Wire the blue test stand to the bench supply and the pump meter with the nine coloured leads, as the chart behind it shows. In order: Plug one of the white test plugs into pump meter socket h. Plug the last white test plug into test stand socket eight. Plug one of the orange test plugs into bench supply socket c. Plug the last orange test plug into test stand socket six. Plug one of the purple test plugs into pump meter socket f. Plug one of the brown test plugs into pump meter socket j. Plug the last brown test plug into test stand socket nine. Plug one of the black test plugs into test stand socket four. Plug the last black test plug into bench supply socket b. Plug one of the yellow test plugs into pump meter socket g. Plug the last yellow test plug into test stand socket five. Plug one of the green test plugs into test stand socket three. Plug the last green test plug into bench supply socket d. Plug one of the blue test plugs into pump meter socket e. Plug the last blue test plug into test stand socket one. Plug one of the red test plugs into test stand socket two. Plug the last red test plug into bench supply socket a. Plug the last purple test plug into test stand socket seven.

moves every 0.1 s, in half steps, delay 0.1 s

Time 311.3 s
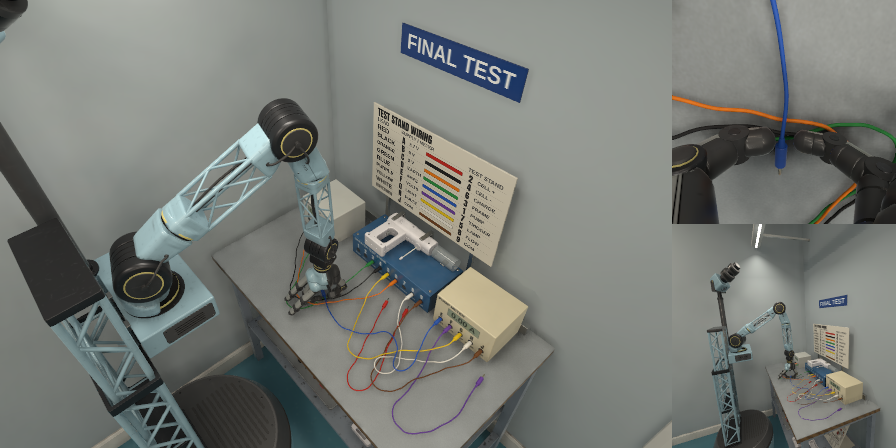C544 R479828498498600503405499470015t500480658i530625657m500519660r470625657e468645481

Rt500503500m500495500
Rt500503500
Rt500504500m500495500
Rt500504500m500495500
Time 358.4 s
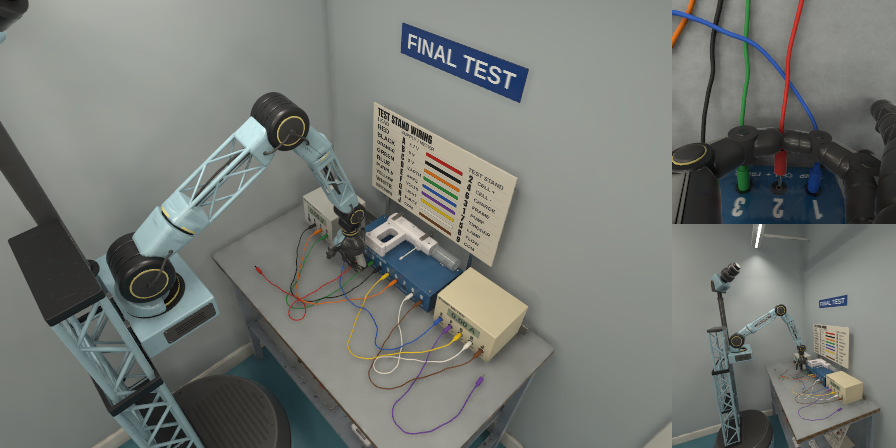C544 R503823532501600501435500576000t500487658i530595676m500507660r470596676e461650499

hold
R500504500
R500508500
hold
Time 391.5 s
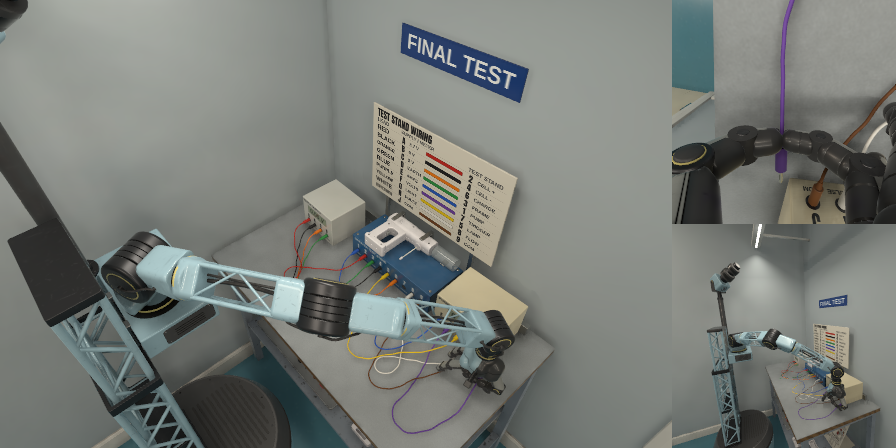C544 R593821414503600502426500567000t500487658i530605671m500507660r470603672e489700396

Ri500492504r500493503
hold
hold
Ri500498501r500502499
hold
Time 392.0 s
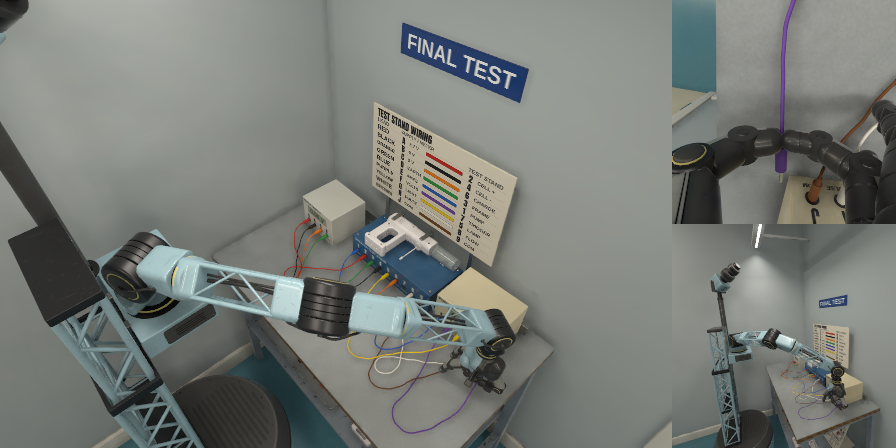C544 R593820414502600503426500567000t500487658i530596676m500507660r470597675e489699396

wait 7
R498482502
R494464502
R478446511
R457444521
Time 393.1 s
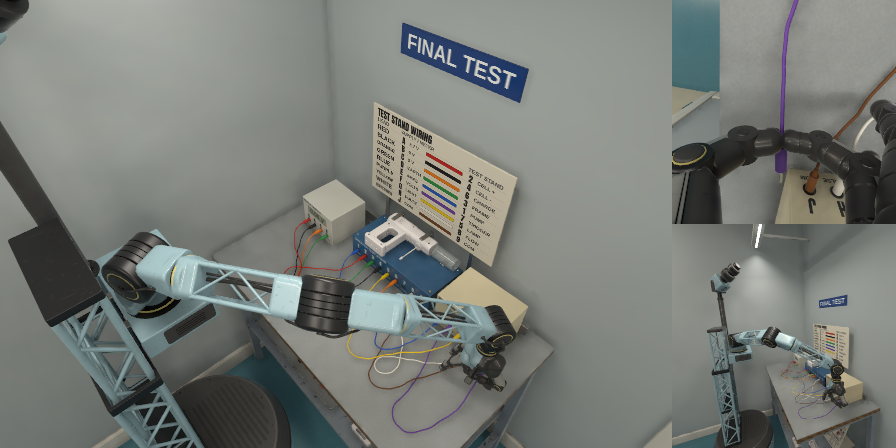C544 R592815414503600502426500567000t500487658i530595676m500507660r470599674e488696395

R429454536500502500500
R409472547500504502500
R398488551500504502500e470416489
R396494553502504502500e472426493
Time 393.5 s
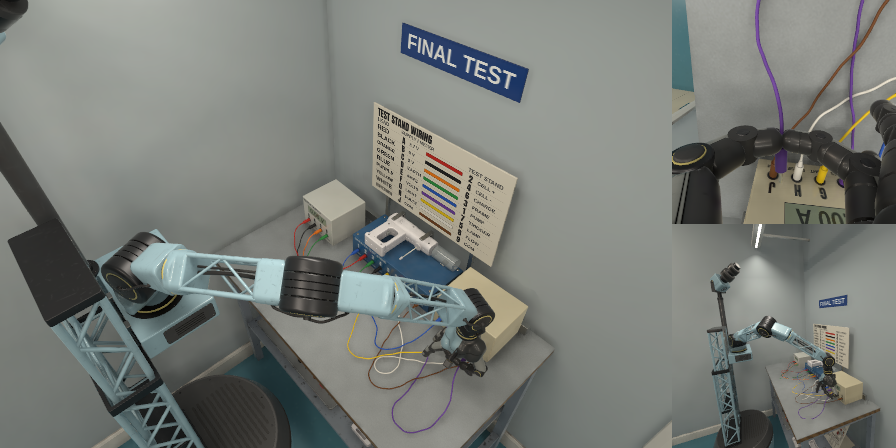C544 R577807422503600502427501569000t500487658i530595676m500507660r470599674e483678392

R398498557502504502500e476434503
R402498565500504504500e481440519
R412500577500504504500e489448532
R423500586500504502500e495456544
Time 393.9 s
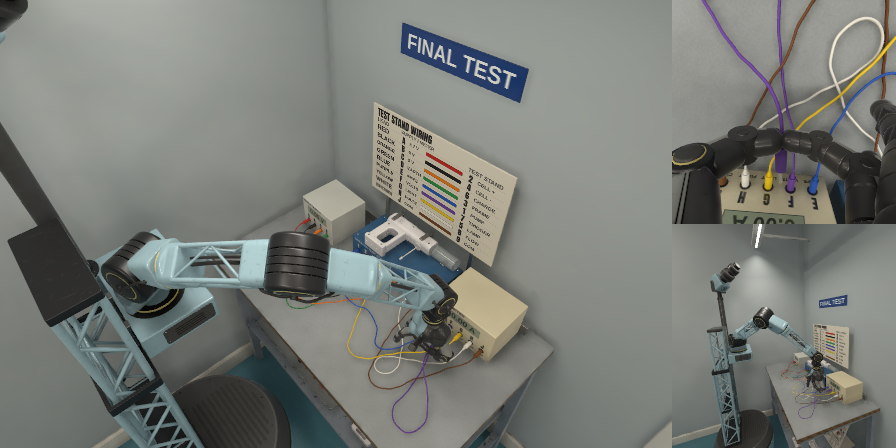C544 R557807434503600502429501571000t500487658i530595676m500507660r470599674e477663393

R437500596500504502500
R447500604500504502500
R455498607500504502500
R455498609500504502500
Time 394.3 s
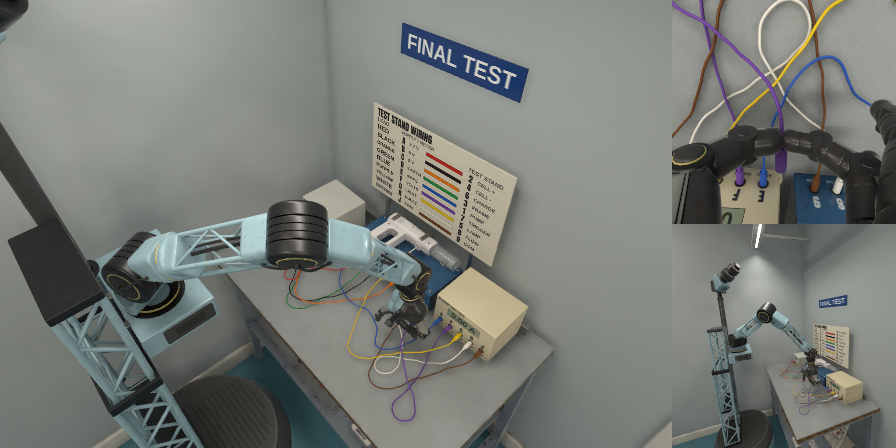C544 R544807454503600502432501573000t500487658i530595676m500507660r470599674e477654404

R455500607500504502500
R455502607500504502500e510492570
R457510601
R463518591500502502500
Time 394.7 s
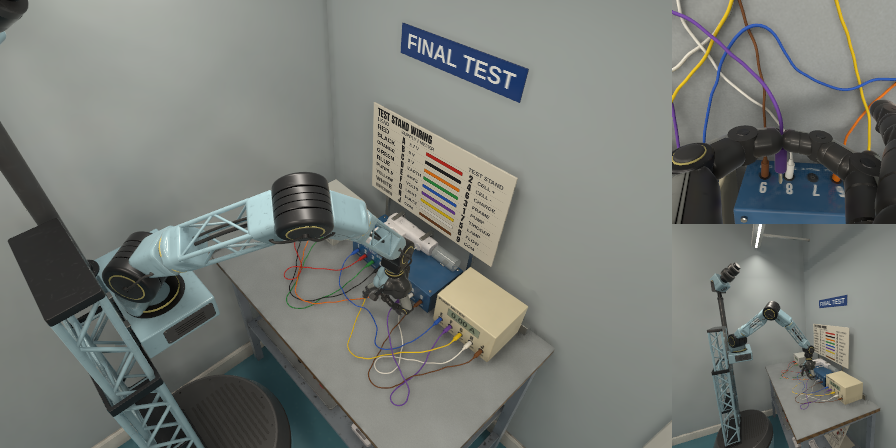C544 R535808476502600501434500575000t500487658i530595676m500507660r470599674e479651420

R474534567
R487548542500502500500
R511556528
R527554529
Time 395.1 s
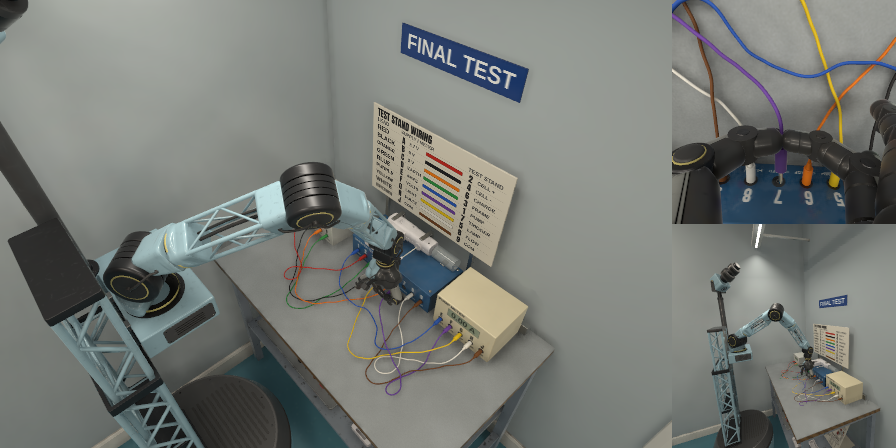C544 R530815489501600501435500576000t500487658i530595676m500507660r470599674e482654432

R529540525
R521522517
R512506508
hold
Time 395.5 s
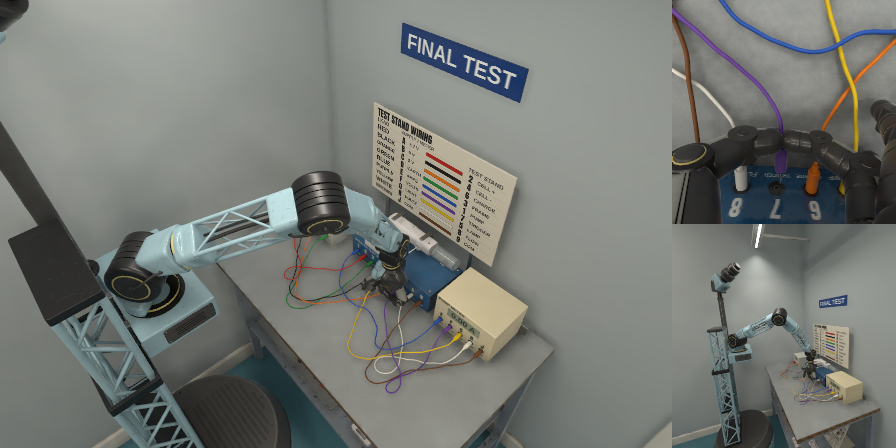C544 R535823493501600501435500576000t500487658i530595676m500507660r470599674e487663437

hold
hold
hold
R502500502t500506497m500491495
R506500502
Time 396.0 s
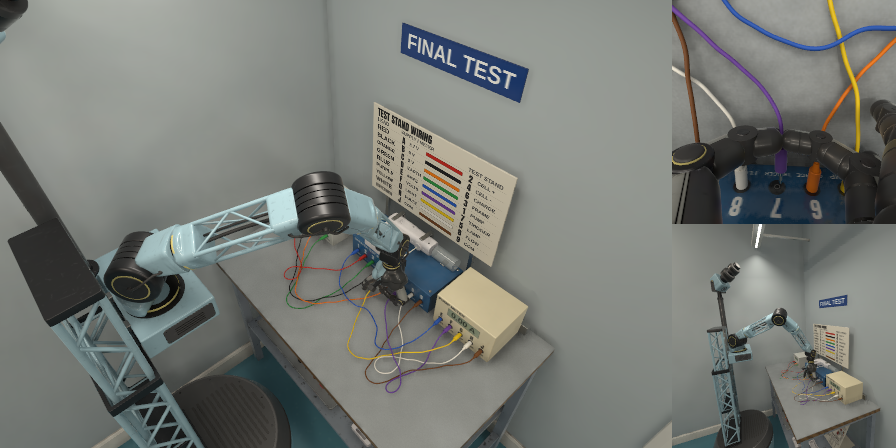C544 R536823494501600501435500576000t500487658i530595676m500507660r470599674e487664437

R508500504
R510500504
R508502504500502500500
R508506504
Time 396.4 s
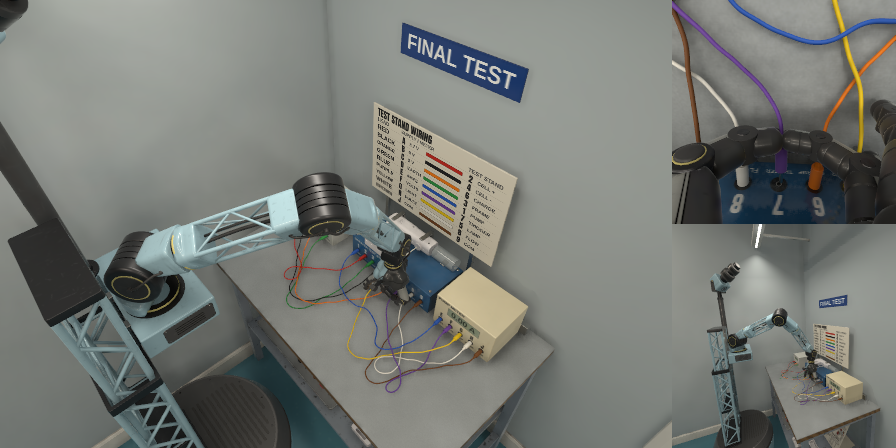C544 R537823494501600501435500576000t500487658i530595676m500507661r470599674e487665437

R506506506
R506506506
R506504506r500498501
R506500506
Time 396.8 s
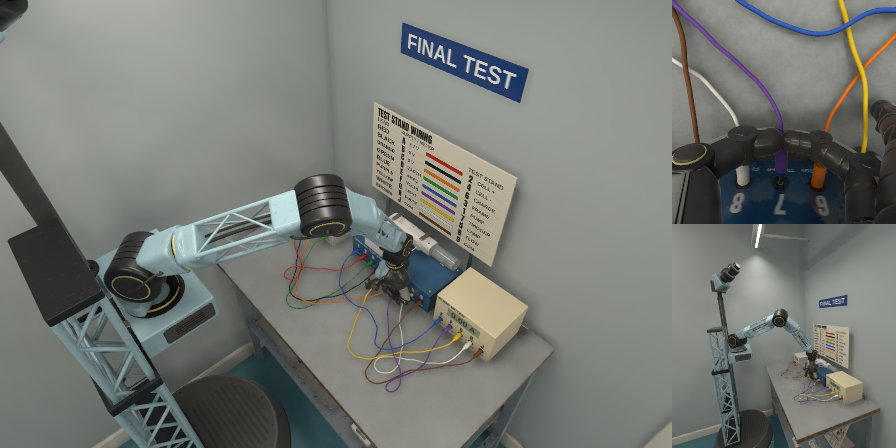C544 R538824495501600501436500576000t500487658i530595676m500507661r470600673e488666438

R506496506t500505497m500494497
R506492506
R506490508
R506486508
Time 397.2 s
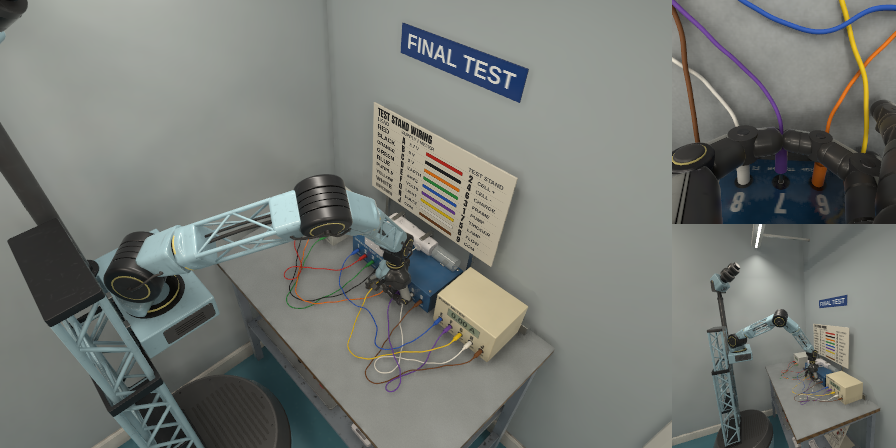C544 R539823495501600501436500577000t500487658i530595676m500507661r470599673e488666438

R506486508
R506488508t500504498
Rm500495497
hold
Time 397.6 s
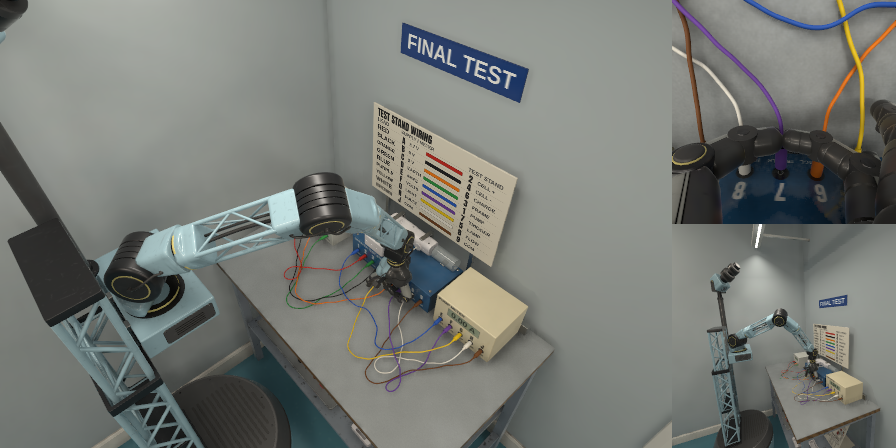C544 R539821496501600501436500577000t500487659i530595676m500507661r470598674e488665438

R500498502
hold
R500498504502498498500
R502498504502496498500
R506498506504492496500
